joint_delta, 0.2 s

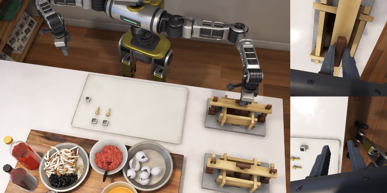R joints 107 66 -86 121 -74 102 -65, 351 -260 223, 0 0 -100, -84 -54 0, 34. L joints 87 109 -77 83 -90 100 -100, 221 650 172, 0 0 -100, -96 -27 0, 15. Torso joints 483. Base. Camera 1036 612 1432, -44 -27 -86, -46 89 -4

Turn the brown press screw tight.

L499497502496501505499521 B500500500
